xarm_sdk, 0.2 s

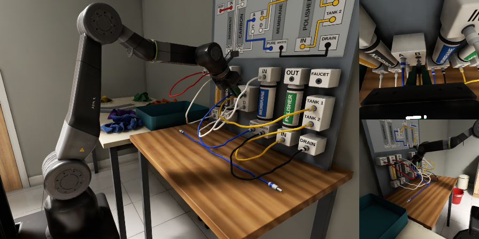R 719 -19 1025, 70 0 -71, 0 -100 0, 12. Base. Camera 90 -628 1171, 47 83 -29, 87 -50 -1
arm.set_servo_cartesian([718.9, -19.5, 1025.5, 179.8, -44.6, 0.1])
arm.set_gripper_position(93)
base.move(0.0, 0.0, 0.0)

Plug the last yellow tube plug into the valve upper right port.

arm.set_servo_cartesian([719.5, -19.7, 1026.0, 179.8, -44.7, 0.1])
arm.set_gripper_position(0)
